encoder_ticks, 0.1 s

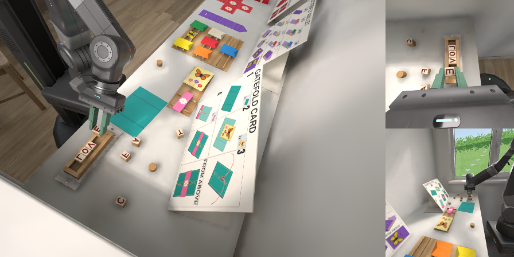R joints 26 10 113 -42 53 97, 313 -310 94, -7 -56 -82, -99 14 -1, 25. Torso joints 227. Base. Camera 585 -544 622, 0 53 -85, 96 25 15
2342,2160,3334,1568,2654,3151,25,227,0,0,2048

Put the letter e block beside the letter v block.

2369,2172,3337,1555,2644,3167,12,227,0,0,2048
